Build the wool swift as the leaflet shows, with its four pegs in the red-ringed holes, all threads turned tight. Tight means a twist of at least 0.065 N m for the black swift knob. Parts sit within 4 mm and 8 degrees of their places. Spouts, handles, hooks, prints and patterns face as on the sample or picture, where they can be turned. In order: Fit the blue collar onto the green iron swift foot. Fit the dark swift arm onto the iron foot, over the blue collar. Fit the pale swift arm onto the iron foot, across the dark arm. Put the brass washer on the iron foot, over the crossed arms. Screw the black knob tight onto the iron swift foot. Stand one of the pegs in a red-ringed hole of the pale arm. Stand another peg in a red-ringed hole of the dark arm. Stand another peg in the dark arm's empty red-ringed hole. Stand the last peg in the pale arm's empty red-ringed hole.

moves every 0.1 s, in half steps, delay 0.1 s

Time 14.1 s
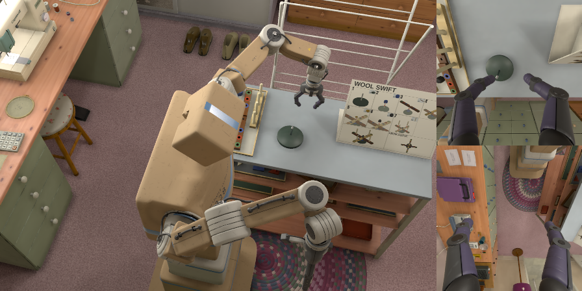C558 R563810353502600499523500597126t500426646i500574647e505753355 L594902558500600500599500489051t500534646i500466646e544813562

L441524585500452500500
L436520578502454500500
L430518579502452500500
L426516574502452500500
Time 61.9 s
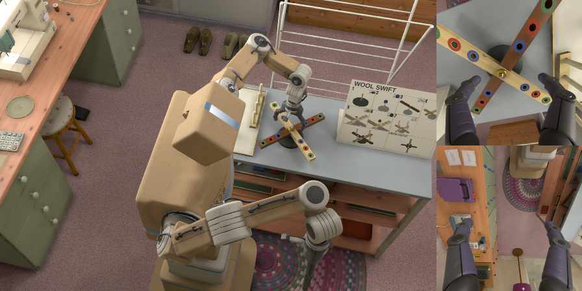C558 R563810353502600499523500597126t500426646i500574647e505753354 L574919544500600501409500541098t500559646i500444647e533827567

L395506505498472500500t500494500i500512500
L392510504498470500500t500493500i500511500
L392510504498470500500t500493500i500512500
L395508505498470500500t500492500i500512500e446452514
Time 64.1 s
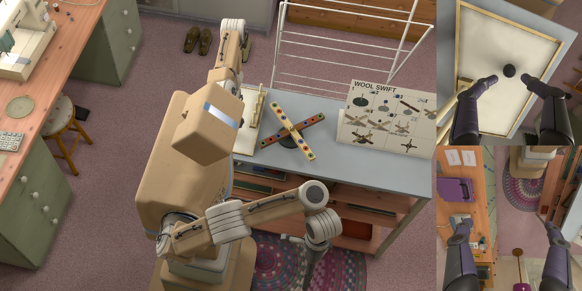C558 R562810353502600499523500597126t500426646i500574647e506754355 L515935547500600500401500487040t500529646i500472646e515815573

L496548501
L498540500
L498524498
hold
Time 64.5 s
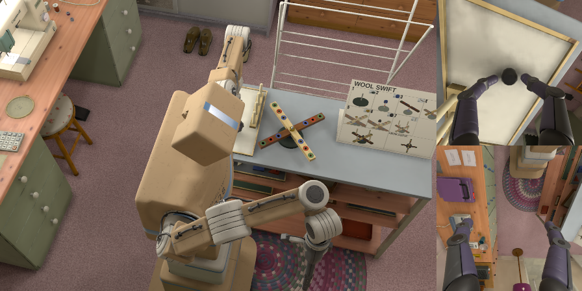C558 R563810353502600499523500597126t500426646i500574647e506754355 L515943547500600500401500487040t500529646i500472646e519823572

hold
Lt500494500i500505500
hold
Lt500494500
Lt500494500i500505500
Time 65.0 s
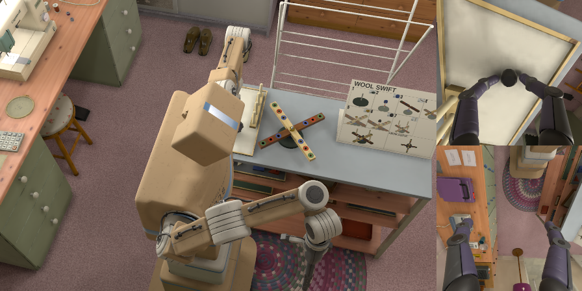C558 R562810353502600499523500597126t500426646i500574647e506754355 L515943547500600500401500487031t500524646i500476646e519823572

Lt500494500i500505500
Lt500494500
Lt500497499i500504499
Lt500493497i500512496
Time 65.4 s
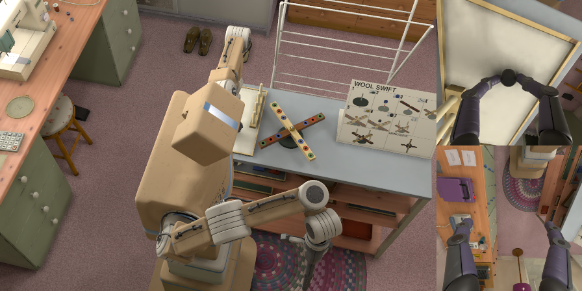C558 R562810353502600499523500597126t500426646i500574647e506754355 L515943547500600500401500487025t500519647i500478647e519823572

Lt500488495i500519493
Lt500487494i500520492
L498498498t500487495i500520493
L500482498
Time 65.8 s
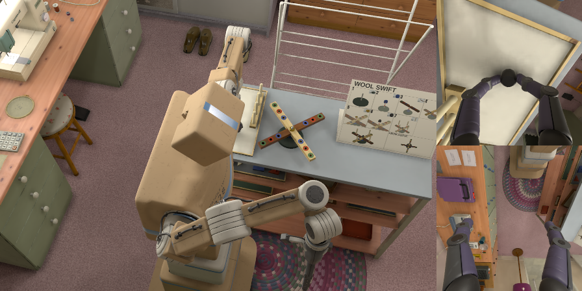C558 R562810353502600499523500597126t500426646i500574647e506754355 L515943547500600500401500487022t500518646i500479646e519823572

L506464499
L530448497500496500500
L560442495500490500500
L583446494500484500500
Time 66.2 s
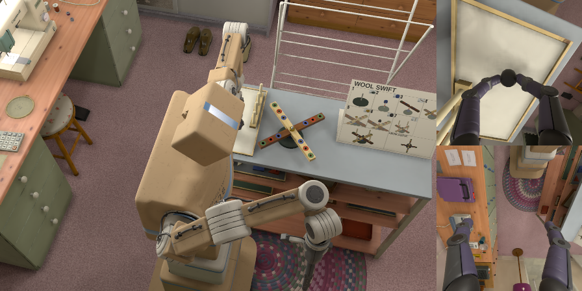C558 R562810353502600499523500597126t500426646i500574647e506754355 L519934547500600500401500485022t500518646i500479646e515814573

L595454493500478500500
L601462494500474500500
L605468495502472500500
L605470493502472500500
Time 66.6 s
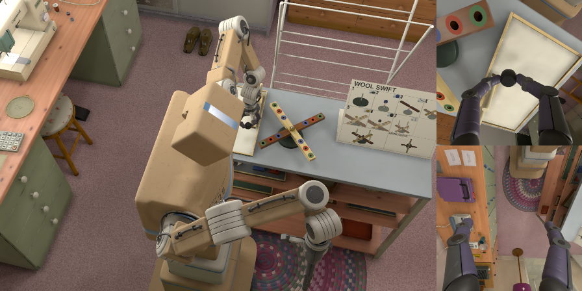C558 R563810353502600499523500597126t500426646i500574647e506754355 L539925546500600500405500470022t500518646i500479646e517814573

L605470493500472500500
L605470493500472500500
L603470491500472500500
L599474492502474500500
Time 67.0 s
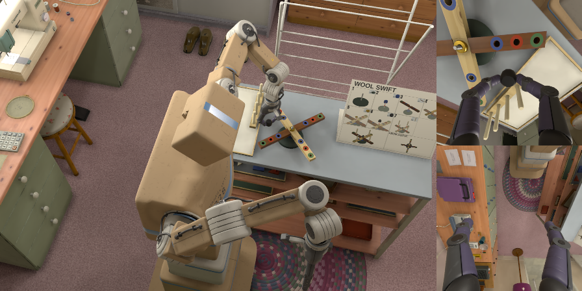C558 R563810353502600499523500597126t500426646i500574647e506754355 L562918545500600500413500451022t500518646i500479646e526821570

L597480493502476500500e565530471
L583494494502482500500
L562510494502490500500
L530526497
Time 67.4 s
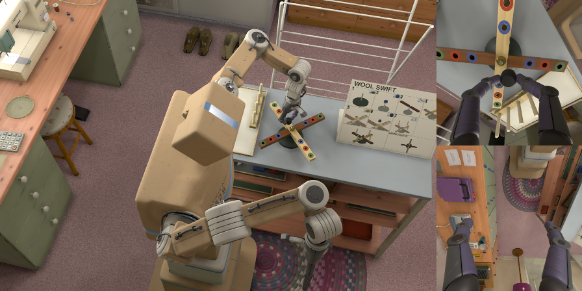C558 R563810353502600499523500597126t500426646i500574647e506753354 L581915544500600500421500438022t500518646i500479646e538827564

L512530499
L500520500
hold
hold
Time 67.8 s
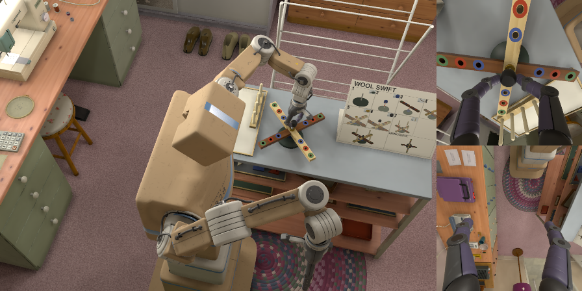C558 R562810353502600499523500597126t500426646i500574647e505753354 L584919544499600500422500438022t500518646i500479646e540829563

L498502498
hold
hold
Li500521492
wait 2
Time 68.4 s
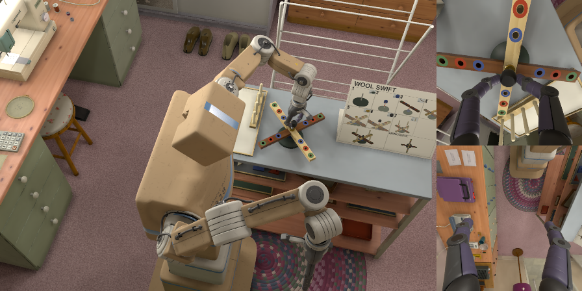C558 R563810353502600499523500597126t500426646i500574647e506753355 L584920544500600500422500438022t500518646i500479646e540829563

L497502497
L495504495
L494508493
L495510495
L498512498
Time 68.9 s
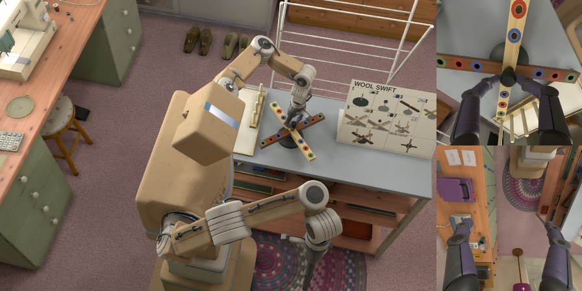C558 R563810353502600499523500597126t500426646i500574647e506753355 L583921543500600500422500438022t500518646i500479646e540830563

L498512500
L498512498
L498512498
L498510498
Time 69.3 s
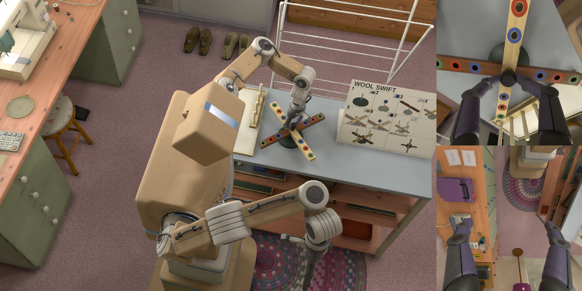C558 R563810353502600499523500597126t500426646i500574647e506753355 L583923543500600500422500438022t500518646i500479646e540831562

hold
hold
hold
L498502498500548500500t500488496i500519493
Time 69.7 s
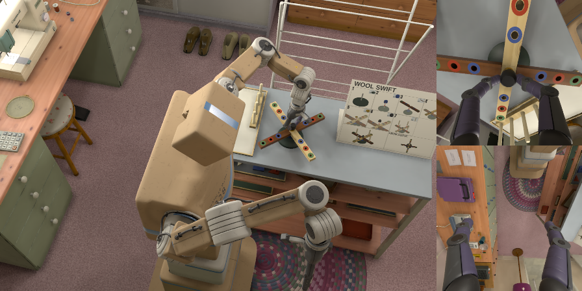C558 R563810353502600499523500597126t500426646i500574647e506753355 L583924543500600500422500438022t500518646i500479646e540831562

L498502498500596500500
L498500498500618500500t500489496
L498498498500620500500i500518493
L498500498500618500500
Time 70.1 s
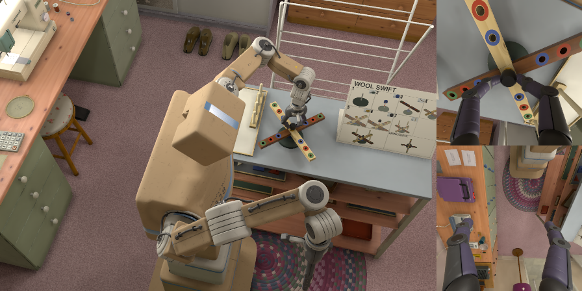C558 R563810353502600499523500597126t500426646i500574647e506753355 L583924543500600501400500498022t500519646i500479646e540831562

L496500499500618500500t500489496
L496500499500622500500
L496500499500622500500e502488502
L498500498500620500500
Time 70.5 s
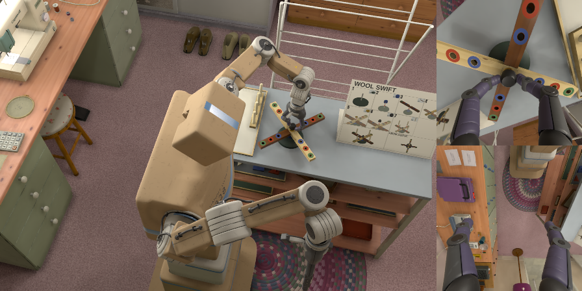C558 R563810353502600499523500597126t500426646i500574647e505754355 L583924543501600500441500580022t500519646i500480646e540829563

L498500498500622500500
L496500499500620500500
L496500499500620500500
L498500500500622502500
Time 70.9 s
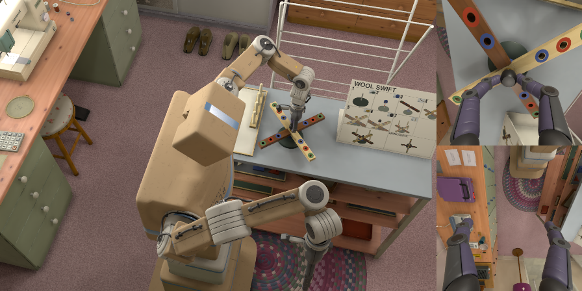C558 R563810353502600499523500597126t500426646i500574647e505754355 L584924543501600499523501597022t500519646i500480646e541829563

L498500500502620500500
L498500500502620500500
L498500500500618500500
L498500500500622500500
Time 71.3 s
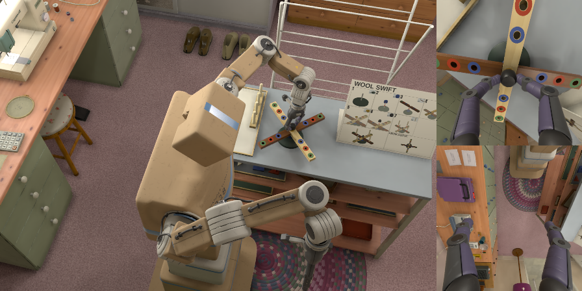C558 R562810353502600499523500597126t500426646i500574647e505754355 L584924543500600499583500555022t500519646i500479646e541829562

L498500500500620500500e509488496
L498500500502620500500
L498500498502620498500
L498500498500620498500
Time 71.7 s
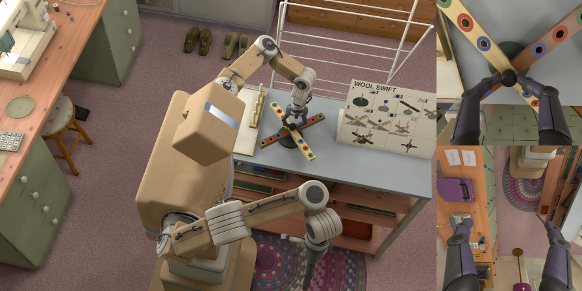C558 R563810353502600499523500597126t500426646i500574647e506754355 L584924543500600500593500463022t500519646i500480646e542827562

L498500498500620500500
L498500498500622500500
L500500498500622500500t500492498i500513496
L499500496500620500500t500497499i500505499
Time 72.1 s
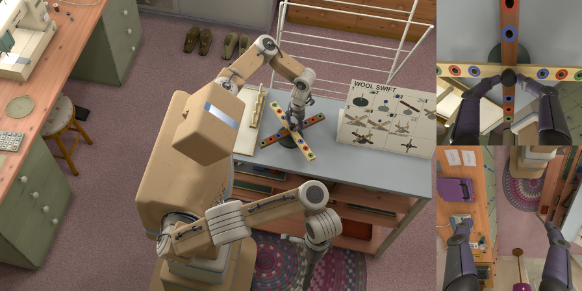C558 R562810353502600499523500597126t500426646i500574647e506754355 L584924543499600500532500405022t500519646i500480646e543827562

L497500497500612500500t500501500i500499500
L499500496500572500500t500503500i500497500
Lt500505500i500496500
L498500498t500508500i500494500
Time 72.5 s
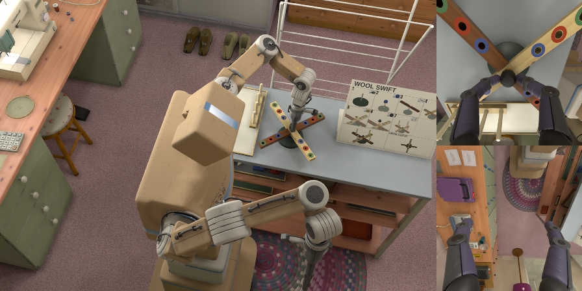C558 R563810353502600499523500597126t500426646i500574647e506754355 L584924543499600500479500402029t500522646i500476647e543827561

Lt500506500
Lt500503500i500498500
hold
L498502498500474498500i500501500
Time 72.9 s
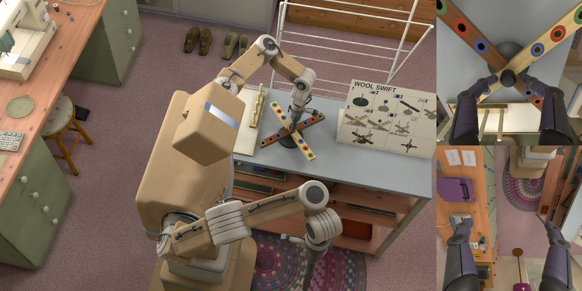C558 R562810353502600499523500597126t500426646i500574647e505754355 L584924543499600500479500402039t500527646i500472647e543826561

L498502500500428498500
L498500500500392500500
L498500500500378500500e502494500
L498500498500378500500
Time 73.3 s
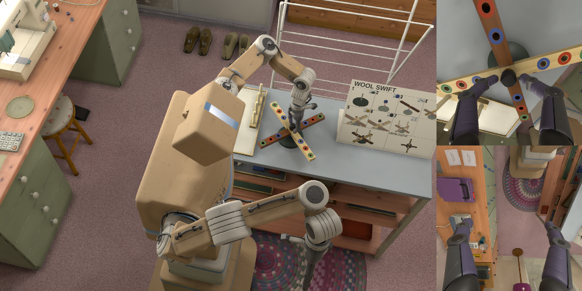C558 R563810353502600499523500597126t500426646i500574647e506754355 L584924543500600500544500410038t500527646i500473647e543827562

L498500498500378500500
L496502501500376500500
L496500501500378500500
L496500499500378500500
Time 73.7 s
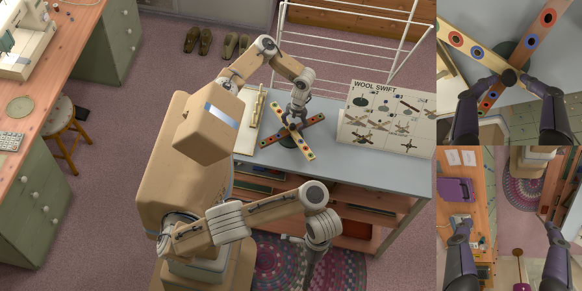C558 R563810353502600499523500597126t500426646i500574647e506754355 L584924543500600499597500476038t500527646i500473647e542827562

L498500498500378500500
L500500498500378500500
L498502498500378500500
L496502499500376502500
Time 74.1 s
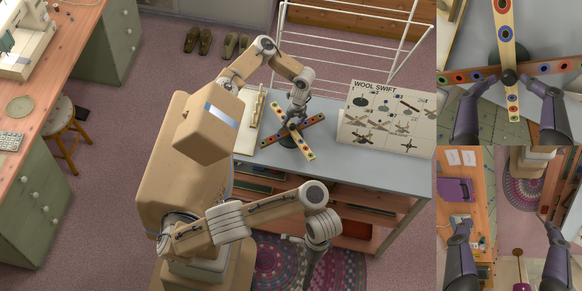C558 R563810353502600499523500597126t500426646i500574647e506754355 L584924543500600499580500560038t500527646i500473647e541828562

L498500498500378500500
L498500498500378500500
L498500498500376500500
L498500498500378500500e502496500
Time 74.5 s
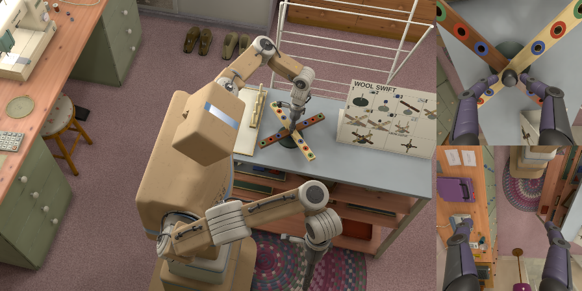C558 R563810353502600499523500597126t500426646i500574647e506754355 L583924543500600499516501599038t500527646i500473647e541829563

L498502498500378500500
L498502498500376500500
L498502498500376500500
L498500498500376500500
